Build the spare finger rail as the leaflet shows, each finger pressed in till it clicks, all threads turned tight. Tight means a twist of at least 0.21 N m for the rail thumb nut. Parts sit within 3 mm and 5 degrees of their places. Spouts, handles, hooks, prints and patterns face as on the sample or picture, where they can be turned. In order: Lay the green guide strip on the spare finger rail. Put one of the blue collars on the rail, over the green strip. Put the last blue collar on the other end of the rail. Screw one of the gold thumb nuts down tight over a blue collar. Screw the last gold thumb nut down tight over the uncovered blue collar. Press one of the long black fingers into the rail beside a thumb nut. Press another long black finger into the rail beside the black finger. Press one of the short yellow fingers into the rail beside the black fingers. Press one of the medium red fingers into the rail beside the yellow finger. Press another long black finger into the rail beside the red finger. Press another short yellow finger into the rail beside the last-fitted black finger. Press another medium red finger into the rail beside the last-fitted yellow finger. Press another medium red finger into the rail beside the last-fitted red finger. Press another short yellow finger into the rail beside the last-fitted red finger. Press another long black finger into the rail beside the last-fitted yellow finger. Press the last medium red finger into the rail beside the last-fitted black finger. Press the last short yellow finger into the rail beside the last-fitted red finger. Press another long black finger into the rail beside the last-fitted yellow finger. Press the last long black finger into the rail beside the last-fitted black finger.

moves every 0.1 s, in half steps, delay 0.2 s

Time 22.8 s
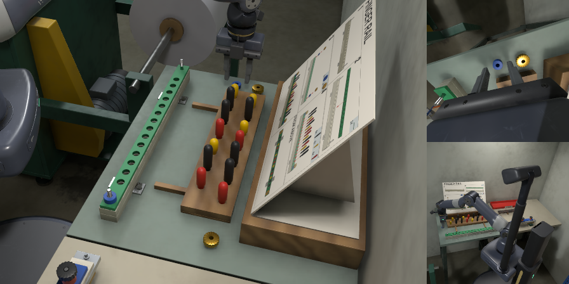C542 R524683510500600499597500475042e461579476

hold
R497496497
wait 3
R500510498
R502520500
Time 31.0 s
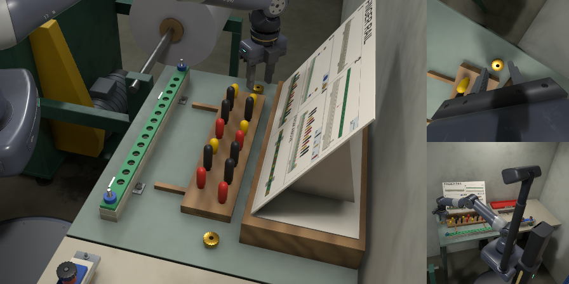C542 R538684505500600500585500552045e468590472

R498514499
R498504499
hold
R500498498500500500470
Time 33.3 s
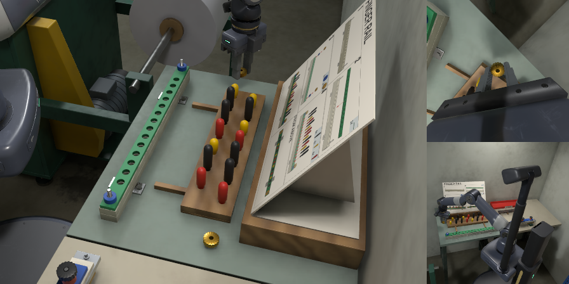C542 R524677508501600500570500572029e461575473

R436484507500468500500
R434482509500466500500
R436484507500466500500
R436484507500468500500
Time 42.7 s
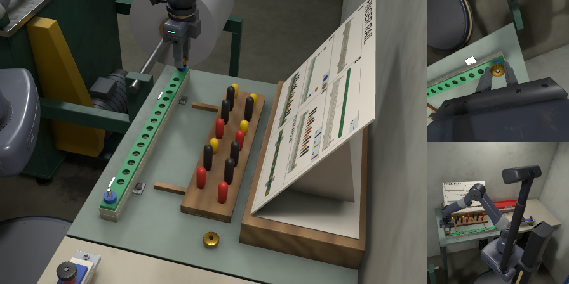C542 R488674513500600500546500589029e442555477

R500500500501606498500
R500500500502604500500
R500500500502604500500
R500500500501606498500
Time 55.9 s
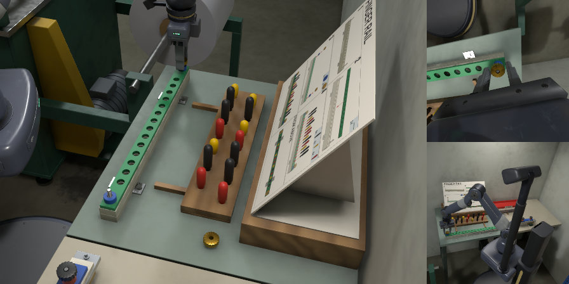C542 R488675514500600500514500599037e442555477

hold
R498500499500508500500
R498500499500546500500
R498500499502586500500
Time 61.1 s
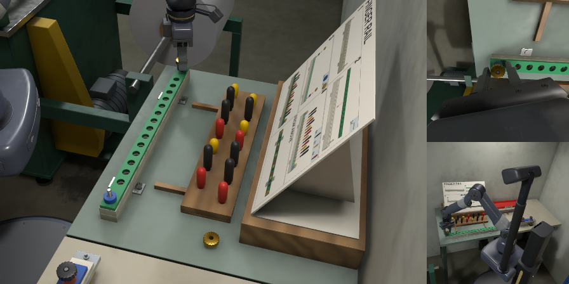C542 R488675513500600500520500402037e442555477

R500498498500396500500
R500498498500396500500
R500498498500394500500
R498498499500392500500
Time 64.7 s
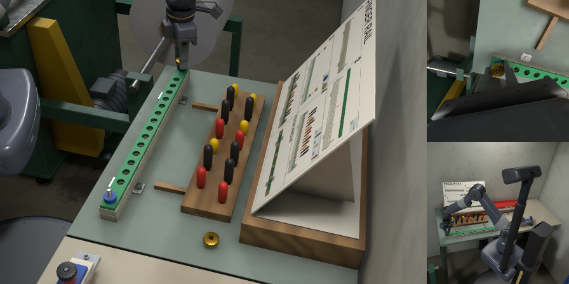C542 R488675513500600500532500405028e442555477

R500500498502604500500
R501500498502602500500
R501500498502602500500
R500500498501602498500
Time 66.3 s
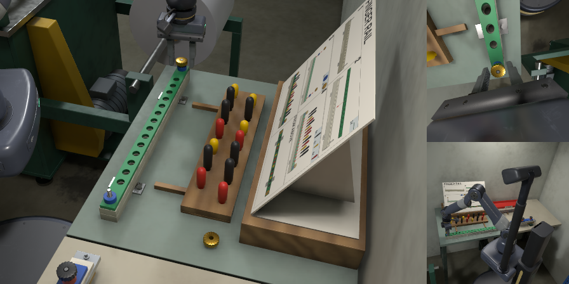C542 R488675514500600499401500514040e442555478

R500480498
R501464494501498498500
R503446470501488498500
R506440447500478500505
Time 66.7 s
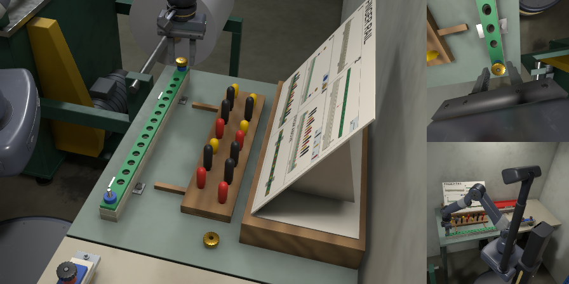C542 R489673514500600500401500514040e442554477

R512458427500470500500
R513484415498466500500
R514498410498464500500
R514500412500464500500
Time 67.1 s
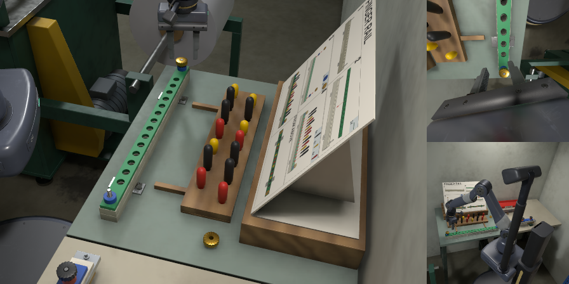C542 R490663501501600500400501496045e438547469

R516502410500462500500
R515500408498462500500
R514500412498464500500
R514502412500462500500
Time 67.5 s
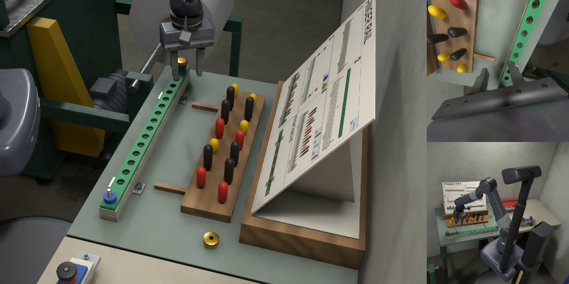C542 R493663482500600500405500468045e439544459

R514502410500462500500
R514500412498464500500
R514500412498464499500
R514500412500462498500
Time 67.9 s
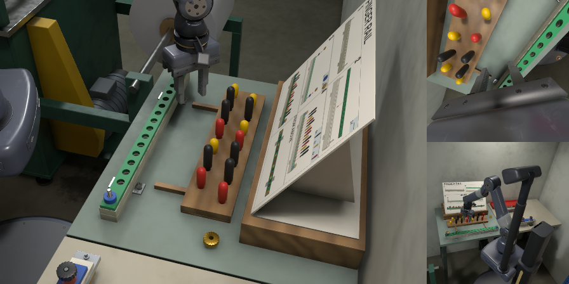C542 R496664462500600500418500443045e441543450

R514500412500464500500
R514502412498464500500
R515502414498462500500
R513500415498462500500
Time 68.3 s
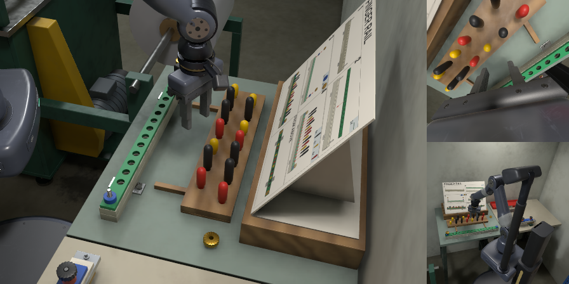C542 R499664443500600501437500422045e442543440

R512500411498464500500
R514500412500464500500
R514502412500462500500
R514502412498462499500
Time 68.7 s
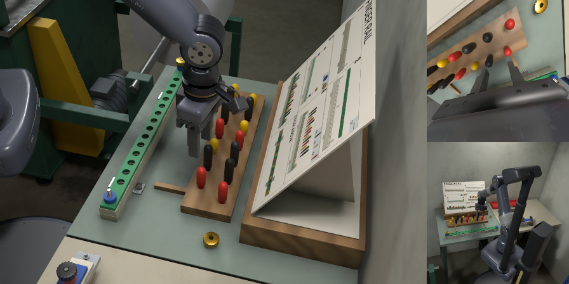C542 R502665423500600500462500408045e444544431

R514502412498464500500
R513502415500464500500
R513514415500464500500
R512528419498466500500
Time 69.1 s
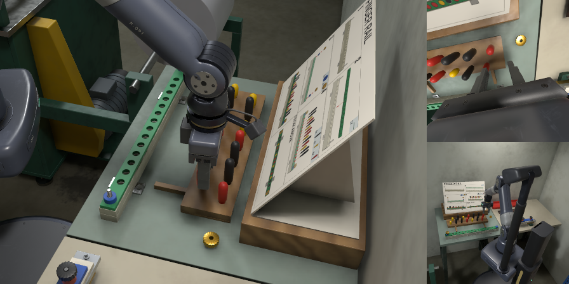C542 R505665404500600500489500401045e446547421

R510550438498474499500
R506564457500482498500
R503558479500490500500
R501542494
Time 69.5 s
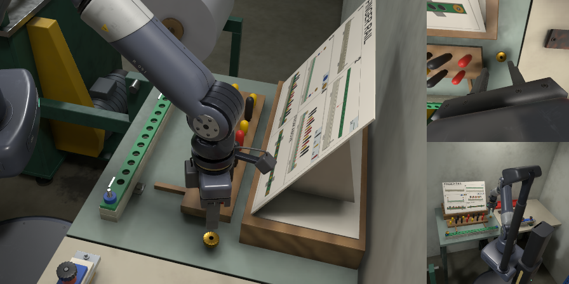C542 R507672390500600500510500401045e450554412

R500522500
hold
hold
hold
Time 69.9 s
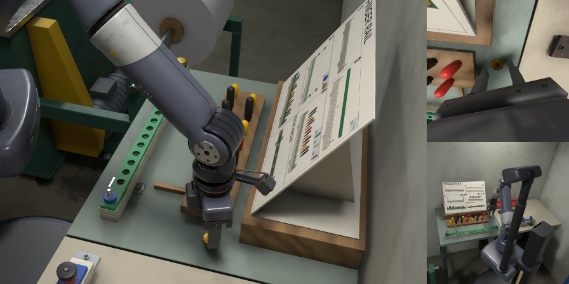C542 R508682387500600500515500401045e455560408

hold
hold
R499498502
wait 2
R498500500
hold
R498502500
R498512500
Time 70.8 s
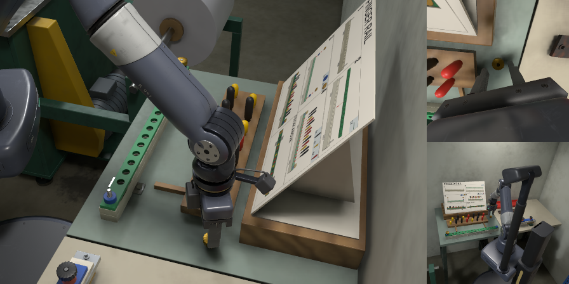C542 R508681387500600500515500401045e455560409

R500522498
R500526498
R498526500
R498516500
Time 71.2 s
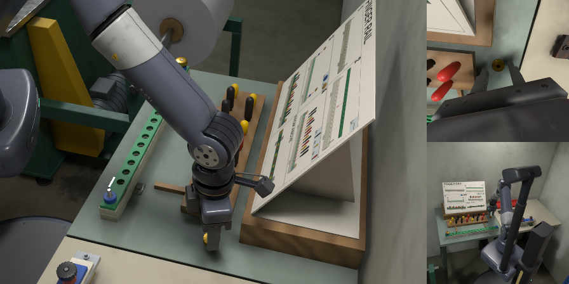C542 R508684387500600500515500401045e456562408

hold
hold
R498500500500500500470
hold
hold
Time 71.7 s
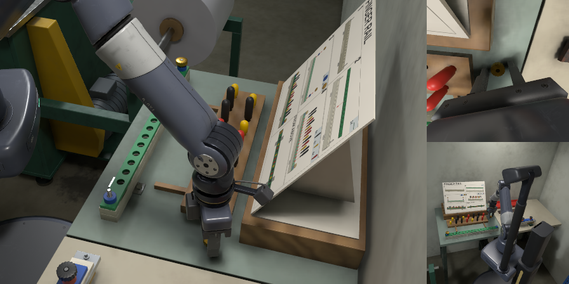C542 R508688387500600500515500401045e457564407

R498498500
hold
hold
R498496500
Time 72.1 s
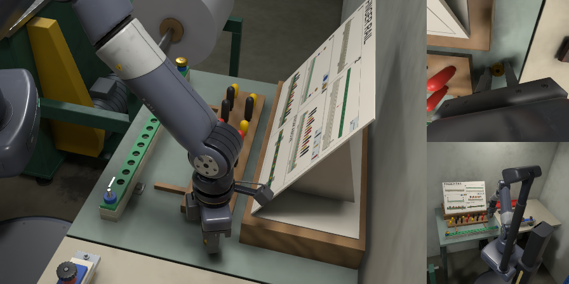C542 R508688387500600500515500401029e457564407

R498484500
R494468501500496500500
R477454507500486500500
R458448512500478500500
R444458515500472500500
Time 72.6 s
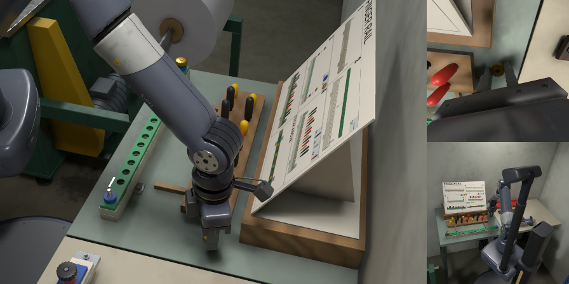C542 R507685387500600500516500401029e456562408

R439476519500468500500
R437484519500466500500
R437484519500466500500
R437484519500466500500
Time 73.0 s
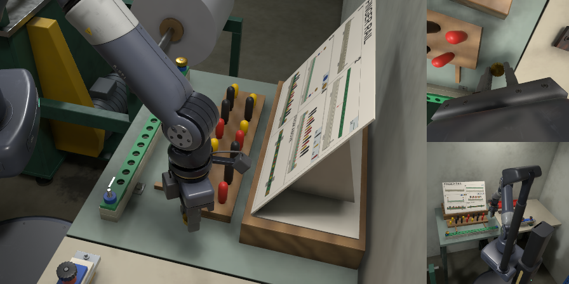C542 R497677391500600500535500407029e448552411

R437484519498466500500
R437484519498466500500
R437484519500466502500
R439484519500466502500
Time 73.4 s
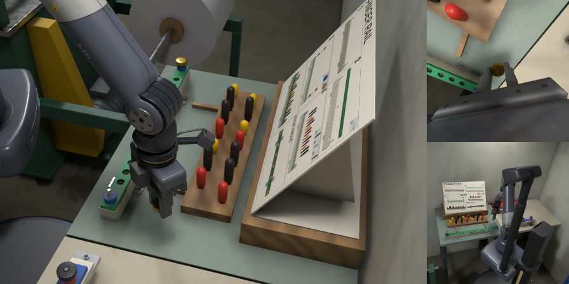C542 R483673395501600500558499419029e439544414

R439484519500466500500
R441486518500468500500
R444488517500470502500
R458494512500478502500
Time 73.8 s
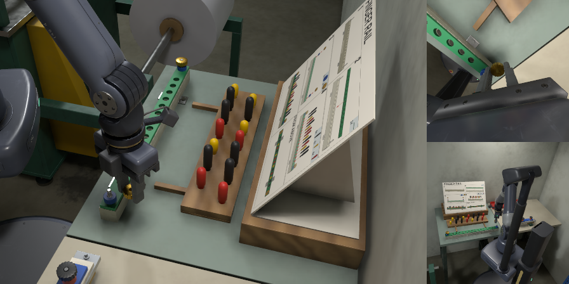C542 R470670400501600500578499437029e431538417

R477502505500488500500
R490502502500494500500
R496500501
hold
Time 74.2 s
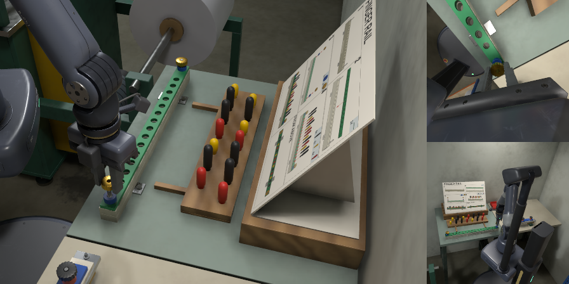C542 R461669403500600500587500451029e426535419

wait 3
R500500500
hold
R500500500
hold
hold
R500504500
R500508498
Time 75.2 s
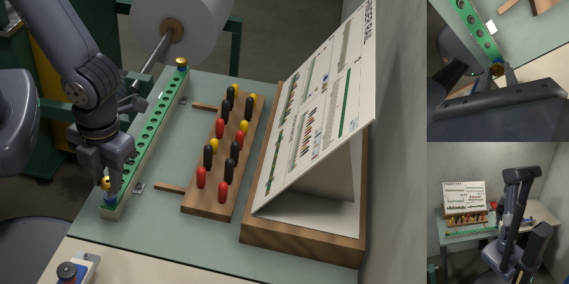C542 R460669403500600500588500452029e426535419

R500510498
R500512500
R498516500
R498516500500506500500
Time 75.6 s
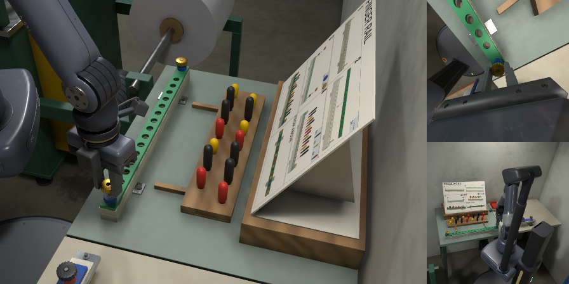C542 R460671402500600500588500452029e427536418

R500510500500544500500
R499504502502584500500
R499504502502602500500
R499504502502606500500
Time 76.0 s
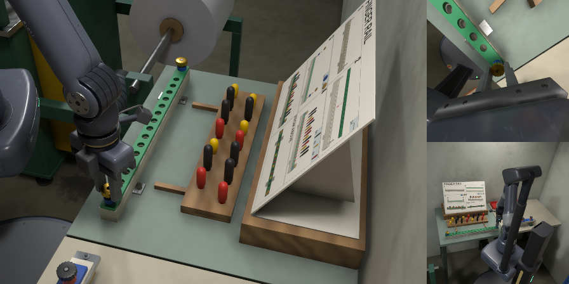C542 R460673402500600499574500433029e429537417

R499504502502608500500
R500504502502608500500
R500504502502608500500
R500504502501606498500
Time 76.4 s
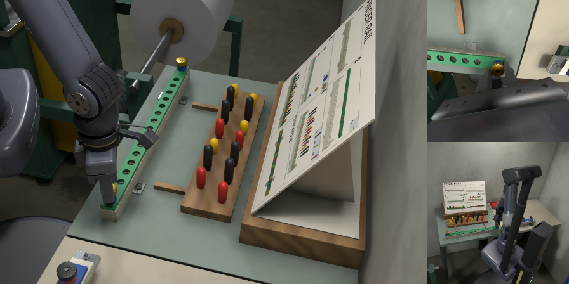C542 R460673403500600500505500400029e429537417

R500504500501606498500
R500504500501606498500
R500504500502606500500
R500504500502606500500
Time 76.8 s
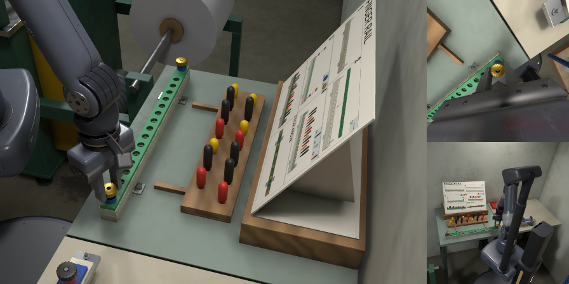C542 R460673403500600500431500427029e429537417

R500504500501606498500
R500504500501608498500
R500504500501608498500
R500504500501608498500
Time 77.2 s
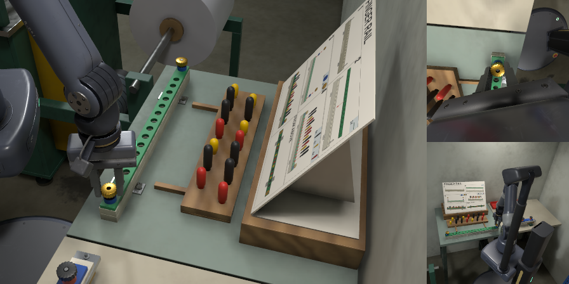C542 R460674403500600500400500498029e430537417

R498502500500604498500
R498502499500606498500
R498502500501606498500
R498502500500608498500
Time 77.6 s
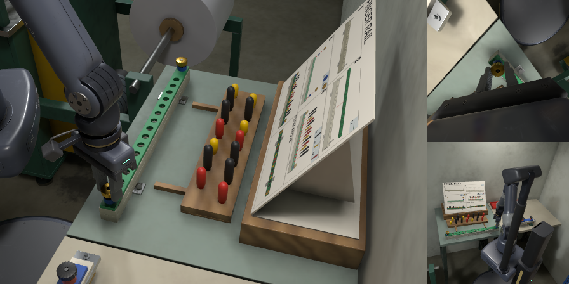C542 R461674403500600500423500563029e430537417

R498502500500606500500
R498502500500598500500
R498502500500564500500
R498502500500524500500
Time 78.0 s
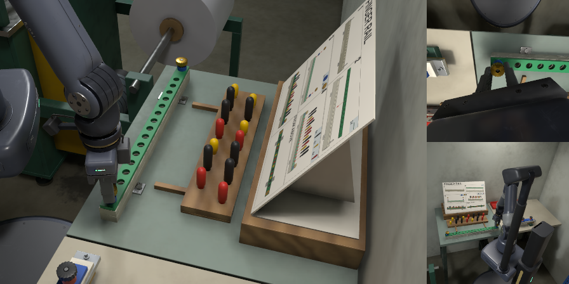C542 R461674403500600500500500600029e430537417

hold
hold
R498502500500500500510
R496502501500500500508
hold
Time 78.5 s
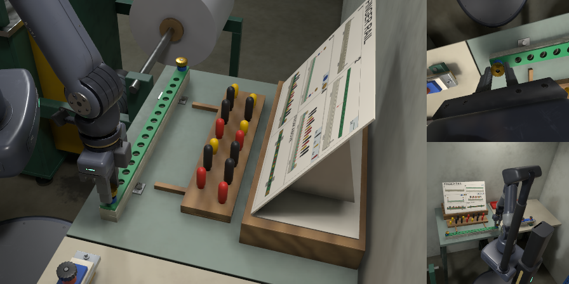C542 R461674403500600500519500598029e430537417

hold
R500498500500476500500
R500498500500432500500
R500500500500404500500
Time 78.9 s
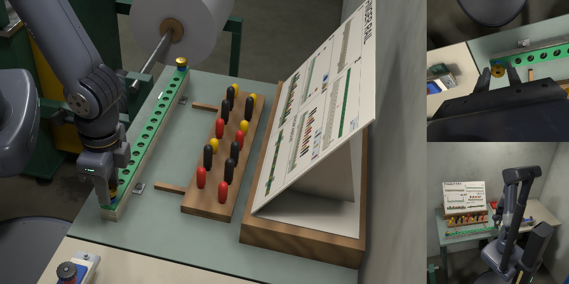C542 R460674403500600500519500598037e430537417

R500500500500394500500
R500500500500390500500
R500498500500392500500
R498498500500392500500
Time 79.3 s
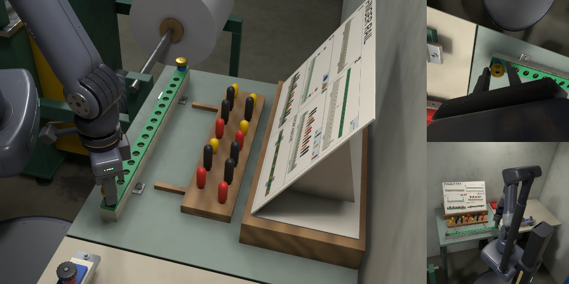C542 R460674403500600500456500590037e430537417

R498500500498392500500
R498500500498392500500
R500500500500394500500
R500500498500392500500
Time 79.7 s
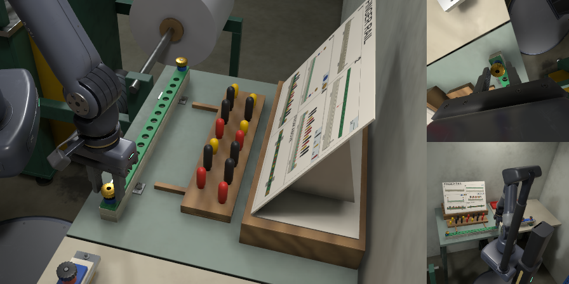C542 R460674403500600500404500528037e430537417

R500500498500392500500
R498500500499394502500
R500500500498392500500
R500500500500394500500
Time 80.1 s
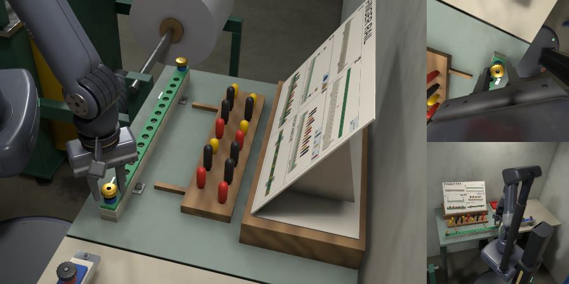C542 R460674403501600500414501449037e430537416

R498498500500392500500
R500498500498392500500
R500500500498392500500
R500500500500392502500
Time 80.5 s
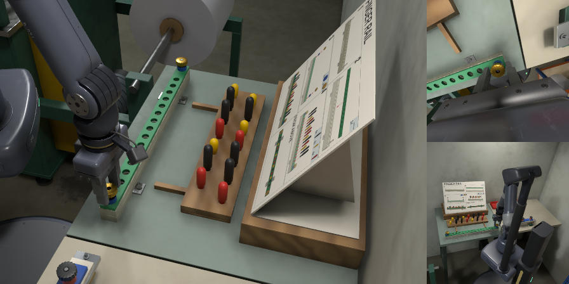C542 R460674403500600500478500402037e430537417

R500500500500392502500
R498500500500392500500
R498500500498392500500
R500498500498390500500
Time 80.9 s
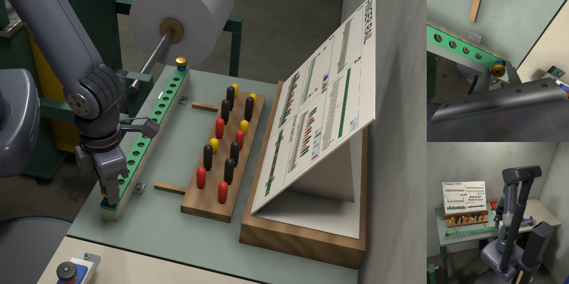C542 R460674403500600500557500418037e430537417

R500498500500392500500
R500500498500394500500
R498500500500392500500
R498500500500394500500
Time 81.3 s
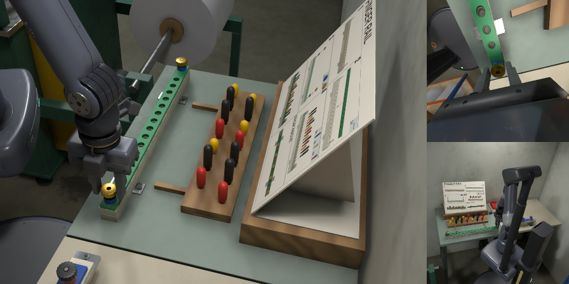C542 R460674403500600500599500486037e430537417

R500498500498392500500
R500498500498418500500
R500500500500460500500
hold
